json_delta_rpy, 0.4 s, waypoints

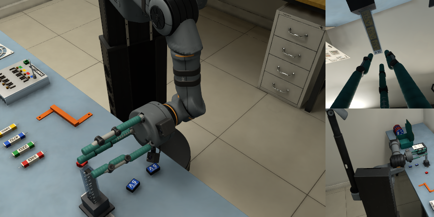R 569 -356 170, 30 -95 10, 86 22 -45, 44. Base. Camera 1013 -406 705, -66 32 -68, 44 90 0

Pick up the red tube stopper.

{"arm": {"position": {"x": -40.9, "y": 29.8, "z": -2.0}, "rotation": {"roll": 21.0, "pitch": -4.2, "yaw": -13.6}, "grip": 0.36}}
